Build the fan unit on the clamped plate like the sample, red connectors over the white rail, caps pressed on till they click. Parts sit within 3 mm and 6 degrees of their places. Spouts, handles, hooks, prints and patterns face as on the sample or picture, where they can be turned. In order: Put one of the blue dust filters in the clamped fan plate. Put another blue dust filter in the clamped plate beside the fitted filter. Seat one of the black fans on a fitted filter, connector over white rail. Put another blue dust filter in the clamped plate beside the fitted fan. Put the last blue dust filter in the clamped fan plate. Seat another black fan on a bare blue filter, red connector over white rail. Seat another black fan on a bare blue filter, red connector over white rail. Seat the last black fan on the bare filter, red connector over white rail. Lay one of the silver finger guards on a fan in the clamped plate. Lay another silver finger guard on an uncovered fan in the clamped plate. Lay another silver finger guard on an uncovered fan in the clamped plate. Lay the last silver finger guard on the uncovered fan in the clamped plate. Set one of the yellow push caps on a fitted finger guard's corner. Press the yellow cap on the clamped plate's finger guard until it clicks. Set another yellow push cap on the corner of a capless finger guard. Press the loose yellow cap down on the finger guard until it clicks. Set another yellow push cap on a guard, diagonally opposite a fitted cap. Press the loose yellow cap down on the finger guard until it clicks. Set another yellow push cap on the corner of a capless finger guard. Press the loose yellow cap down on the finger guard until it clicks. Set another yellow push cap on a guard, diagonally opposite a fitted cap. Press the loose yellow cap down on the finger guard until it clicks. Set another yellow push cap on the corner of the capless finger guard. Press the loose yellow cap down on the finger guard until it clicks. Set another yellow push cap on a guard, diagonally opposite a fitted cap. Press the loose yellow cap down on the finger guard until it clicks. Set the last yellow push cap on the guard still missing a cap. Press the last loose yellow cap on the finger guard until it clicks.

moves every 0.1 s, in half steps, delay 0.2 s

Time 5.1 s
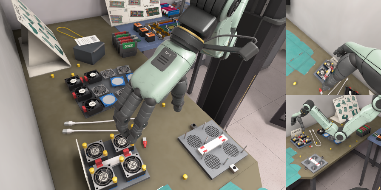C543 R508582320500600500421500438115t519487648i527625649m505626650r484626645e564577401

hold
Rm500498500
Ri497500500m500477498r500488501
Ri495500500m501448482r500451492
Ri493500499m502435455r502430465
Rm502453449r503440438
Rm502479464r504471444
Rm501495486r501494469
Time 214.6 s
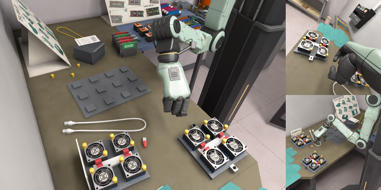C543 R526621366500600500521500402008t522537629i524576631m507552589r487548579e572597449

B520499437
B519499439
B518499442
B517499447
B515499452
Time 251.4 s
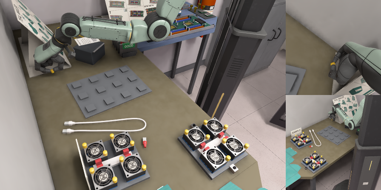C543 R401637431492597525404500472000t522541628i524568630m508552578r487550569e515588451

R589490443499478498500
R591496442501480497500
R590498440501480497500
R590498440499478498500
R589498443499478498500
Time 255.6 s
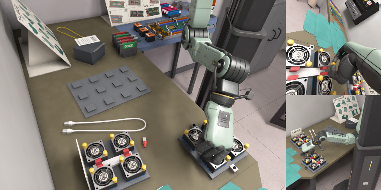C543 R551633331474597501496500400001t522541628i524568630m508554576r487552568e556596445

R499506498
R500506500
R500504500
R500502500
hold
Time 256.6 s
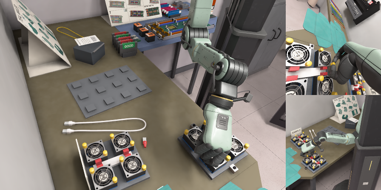C543 R550635331474597501496500400001t522541628i524568630m508554576r487552568e556596445

Rt500499500i500502500
hold
Rt500496500i499504499
Ri499503500
Rt500498500i499504500m500499503r500499503
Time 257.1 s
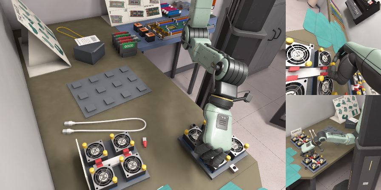C543 R550635331474597501496500400005t522539628i524571631m508554576r487552568e556596445

Rm500499507r500497507
Rt501501500i500502500m500501508r500497508
Rm500500507r500498507
R500492500m499500507r500499505
R500478500r500500503
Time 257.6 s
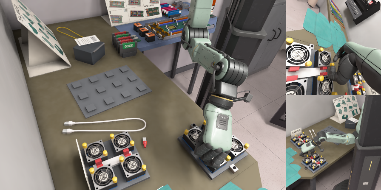C543 R550635331474597501496500400009t522536628i524575630m508553583r487549575e556596445

R499474498501498495500t500500501r500500502
R500484496500498484500m500500502
R499496491499500475500
R500502488500500472500
R501504490499500475500
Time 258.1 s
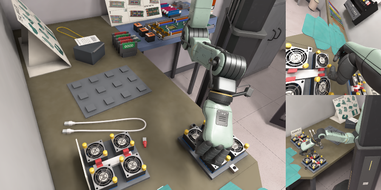C543 R551631330482598500497500400009t523537629i524576631m508552589r487548579e556595444

R500504493499500482500
R500506496500500488500
R500514500
R500520500
R501522502
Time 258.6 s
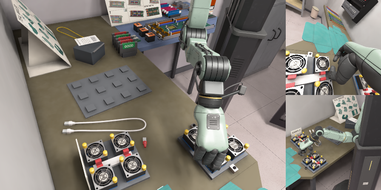C543 R551632328500600500497500400009t523537629i524576631m508552590r487548580e554595442

R501528502
R500534500t500500502
R499536498
Rt500499505
Rt500498506
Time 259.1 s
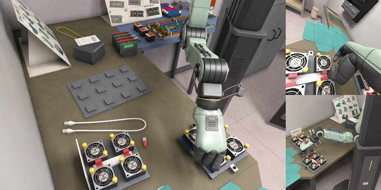C543 R552634329500600500497500400007t522538625i524576631m508552590r487548580e554595442

Rt500498507
hold
R498522497t499492508i499505500
R498504497t500489507i499508500
R499474498t500485508i499509500
R501436502t499483507i499506500
R501404502t500493501
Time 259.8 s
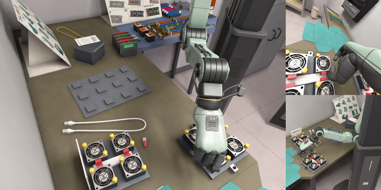C543 R551633328500600501497501400015t522533630i523582631m508552590r487548580e554595442

R501396502t500501496
R500412500t500505495
R501436497t500504496
R499462498
R500482500
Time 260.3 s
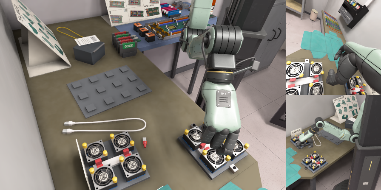C543 R552610328500600500497500400025t522525630i522586631m508552590r487548580e553594435

hold
hold
hold
hold
hold
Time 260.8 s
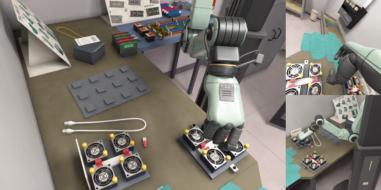C543 R552606328500600500497500400024t522526629i522586631m508552590r487548580e553593432

hold
hold
hold
hold
hold
hold
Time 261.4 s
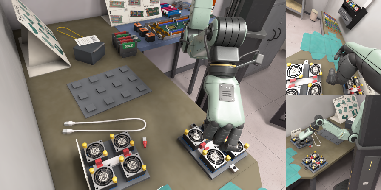C543 R552606328500600500497500400024t522526629i522586631m508552590r487548580e553593432

hold
hold
hold
hold
hold
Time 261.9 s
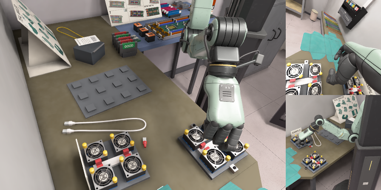C543 R552606328500600500497500400024t522526629i522586631m508552590r487548580e553593432

done
